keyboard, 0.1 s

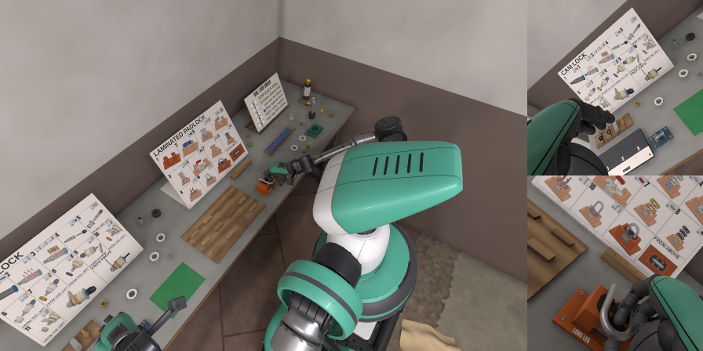R 41 1083 859, -17 98 4, -86 -17 48, 8, tips 18 31 107, 18 62 108, 7 44 65, -10 42 57, -22 41 51. L -277 746 153, 0 100 0, 82 0 -57, 96, tips 15 12 123, 21 -106 124, 4 -106 125, -13 -107 122, -28 -104 102. Base. Camera 1127, 0 77 64, 100 0 0

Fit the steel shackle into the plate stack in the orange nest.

R> middle 0 -1 2 little 1 -3 2
